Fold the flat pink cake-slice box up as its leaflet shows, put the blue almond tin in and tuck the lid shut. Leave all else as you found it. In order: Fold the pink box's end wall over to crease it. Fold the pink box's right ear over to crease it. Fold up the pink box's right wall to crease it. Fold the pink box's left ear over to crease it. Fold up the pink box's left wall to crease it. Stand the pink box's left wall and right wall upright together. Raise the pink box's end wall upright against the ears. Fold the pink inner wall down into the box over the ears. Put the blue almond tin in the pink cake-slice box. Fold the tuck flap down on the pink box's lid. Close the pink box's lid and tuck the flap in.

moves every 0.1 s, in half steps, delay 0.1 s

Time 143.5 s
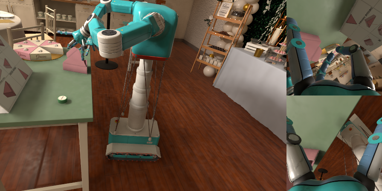C531 R415621569500599486600500497126t500396600i604500600m500602602r396500600e430537643 L408583492431572508486497401004t500512619i593500611m500494617r408500612e475550422

R503498490 L507502536r495500496e476542531
L508500542498498501500i501500499r498500498e471540535
L510502541r497500497e469524536
L508500542r497500497
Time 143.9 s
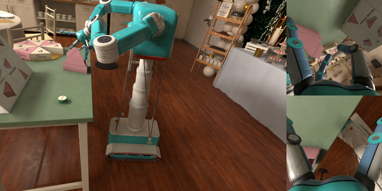C531 R415621567499599486600500497126t500396600i604500600m500602602r396500600e429538639 L409584499429570505492499400023t500518623i596500609m500482623r407500611e470558427

L508500544r498500498
L508502542498500501500
L508502542
L508500542r498500498
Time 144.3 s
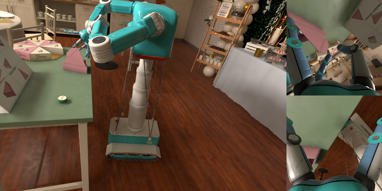C531 R415621567499599486600500498126t500396600i604500600m500602602r396500600e429538639 L410585508429570505492498400024t500519623i596500608m500481623r408500612e464561435

L507500540497500499500r498500498
L506500538r498500498e473504536
L507500534e478502532
L506500521r496500497
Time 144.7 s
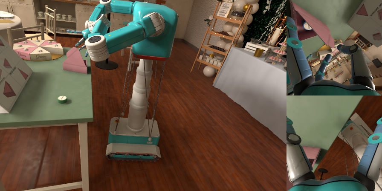C531 R415622567499599486600500498126t500396600i604500600m500603602r396500600e429538639 L411586516429570504492497400024t500519623i596500608m500481623r410500614e458563443

hold
hold
Lr497500497
R503500501 L500498500r497500497
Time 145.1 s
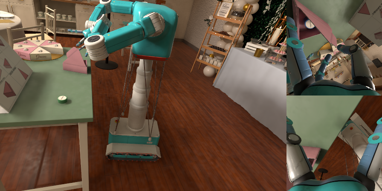C531 R415621567499599486600500498126t500396600i604500600m500603602r396500600e429538639 L412586518429570504492497400024t500519623i596500608m500481623r407500611e456564446

R503508501 L493504498r497500497
R504518500 L486510497
R504522500 L482514498503500501500
R504522500 L482516498
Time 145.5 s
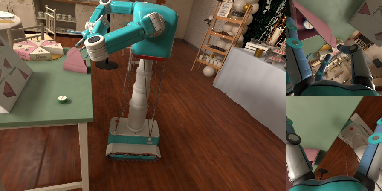C531 R416624567500599486600500498126t500396600i604500600m500603602r396500600e429540639 L409588518429570504492497400024t500519623i596500608m500481623r407500611e456564446

R503520501 L483516500
R503516501 L485514501
R503514501 L485512501
R503510501 L487510501
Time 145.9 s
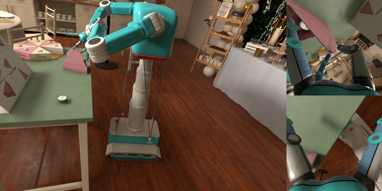C531 R416629567499599485600500498126t500396600i604500600m500603602r396500600e430543639 L405592518429570504492498400024t500519623i596500608m500481623r407500611e457566446

R501506502 L494506500
R501502502
hold
Rr499500498
Lt500496500m500504500r497500497
R503502501 Lt500495500m500505500
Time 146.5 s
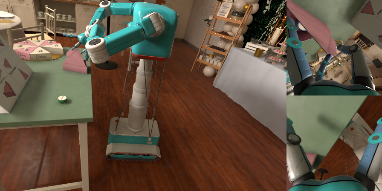C531 R416630567499599484600500498126t500396600i604500600m500603602r395500599e430544639 L404593518429570505492498400024t500519623i596500608m500481623r407500611e458567446

R502504499 Lt500495500m500505500
Rr499500499 Lt500495500m500506500
Lt500495500m500506500
Lt500495500m500506500
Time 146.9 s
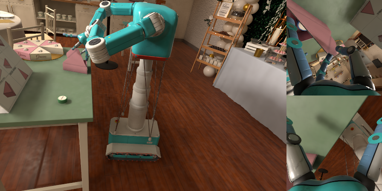C531 R416630567499599484600500498126t500396600i604500600m500603601r395500599e430544639 L404593518429570505492498400013t500513623i596500608m500486624r407500611e458567446

Lt500495500m500506500
Lt500495500m500506500
Rr498500498 L503498501497504499500t500495500m500506500
L501498504485516501500t500492495i499500501m500513492r498500498
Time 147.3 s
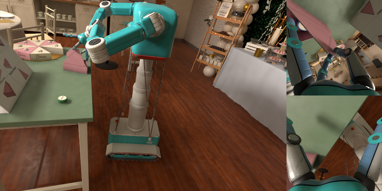C531 R416630567499599483600500498126t500396600i604500600m500603601r395500599e430544639 L404593518429570505492498400001t500507624i596500608m500493624r407500611e458567446

Rr498500497 L502498506473528502500t500483487i496500503m500526479r500500499
R501504504 L503498507463536504500t500475478i495500504m500535465r502500502e483462500
L504498509459540505500i495500504r504500503
L505500509458542503500t500476480i495500504m500534467r504500503
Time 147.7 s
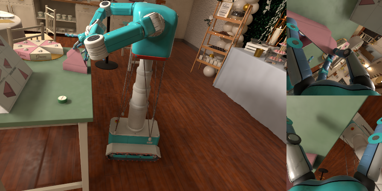C531 R416630567499599484600500498126t500396600i604500600m500603601r395500599e430544639 L404593519429570505474481405000t500505622i593500611m500496623r409500613e455562446

L505500509458542503500t500476481i495500504r504500503
L507502506458542503500i494500504r504500503
L507504506458542503500i494500504
L508504505458542503500i494500503r501500501e486460508
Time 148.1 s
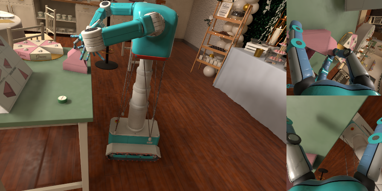C531 R416630567499599484600500498126t500396600i604500600m500603601r395500599e430544639 L405594521429570505449453428000t500504622i587500615m500496623r414500617e452554447

L508504503458542503500i494500503
L508506503458542503500i494500503
L510506503458540503500
L510506503458542503500i496500502
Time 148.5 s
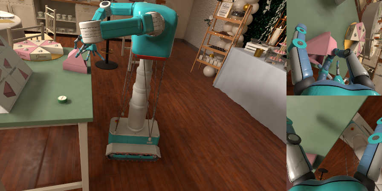C531 R416630567499599484600500498126t500396600i604500600m500603601r395500599e430544639 L406595522429570505433435465000t500504622i580500619m500496623r416500618e450547448

L510506503458542503500
L509506501458542503500
L508504499458542503500e492464512
Rr499500499 L507504497460538503500e492464512
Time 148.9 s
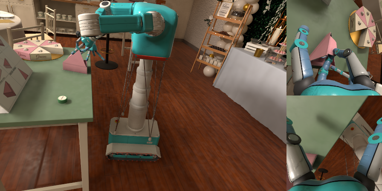C531 R416630567499599484600500498126t500396600i604500600m500604601r395500599e430544639 L407596522429570505430429508000t500504622i577500621m500496623r416500618e448540450

L507504497467534502500e495472508
L506502500481520501500
L502498499494506500500
hold
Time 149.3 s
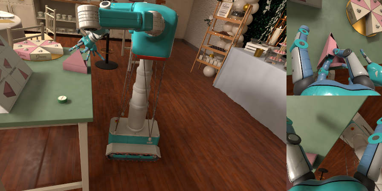C531 R416630567499599483600500498126t500396600i604500600m500604601r395500599e430544639 L408597522429570505437434540000t500504622i576500621m500496623r416500618e446534452

hold
L500496500506494500500t500484490m500523483
Rr498500497 L503494501513488499500t500497499m500505498
L503492501517484500500t500501500m500499500
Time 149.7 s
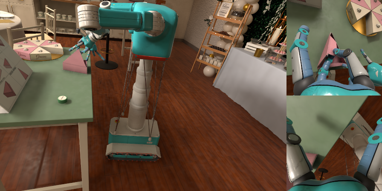C531 R416630567499599483600500498126t500396600i604500600m500604601r395500599e430544639 L408597522429571505436433539000t500505622i576500621m500496623r416500618e446535452

L503490501517482500500t500502499m500498499
L506486500516482498500t500503499m500497499
L513482499516484498500t500505499i504500498m500493500r498500499
Rr499500498 L519476499517484500500t500515499i510500495m500485500r495500496
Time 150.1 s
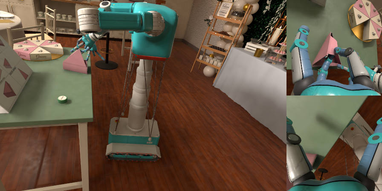C531 R416630567499599484600500498126t500396600i604500600m500604601r395500599e430544639 L409595522429570504432430522002t500509623i576500621m500494623r416500618e447537450

L521474498515486499500t500524499i512500493m500478501r493500494
L516474496508496493500t500522499i513500491m500480500r491500493
L508476493501506485500t500510500i510500493m500486500r492500494
L499480487490522474500m500493500r495500496e512448476
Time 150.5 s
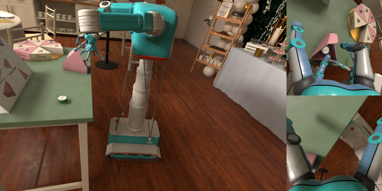C531 R416630567499599484600500498126t500396600i604500600m500604601r395500599e430544639 L413591521431572506429430509044t500531622i588500615m500474623r409500613e448537448

L492484484483534466500t500498501i504500497r498500498
L482492488481540462500i502500498
Rr499500499 L474502493481542462500r499500499
L465512498481542462500r497500497
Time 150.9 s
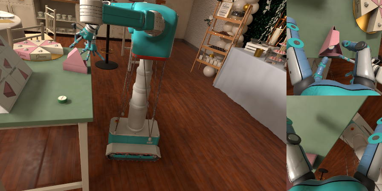C531 R416630567499599484600500498126t500396600i604500600m500604601r395500599e430544639 L411589519451587510419450532051t500533623i595500610m500468623r406500610e451526444

L462518502481542462500
L461522504479542463500r497500497
L463524504480540465500
L467526504484534470500
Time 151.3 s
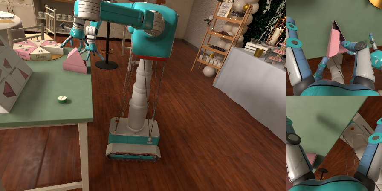C531 R416630567499599483600500498126t500396600i604500600m500604601r395500599e430544639 L404593519481598508424480561051t500532623i596500609m500468623r406500610e447525452

L474530504487528477500
L485532506493516488500
Rr498500497 L492528507
L497516503
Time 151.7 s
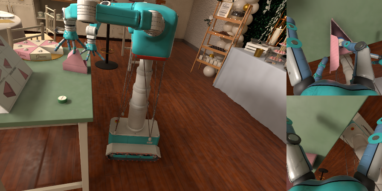C531 R416630567499599483600500498126t500396600i604500600m500604601r395500599e430544639 L399599520500600501436499576051t500532623i596500609m500468623r406500610e442530464

hold
hold
Rr499500498 L503496501500500500500
hold
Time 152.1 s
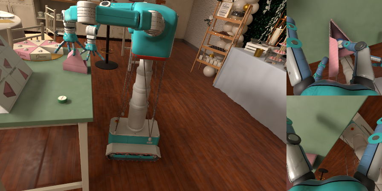C531 R416630567499599484600500498126t500396600i604500600m500604601r395500599e430544639 L398602520500600501436499577051t500532623i596500609m500468623r406500610e441532464

L502496512503500503500
L505494524507500508500
L506492532510500509500
L507494534513500510500
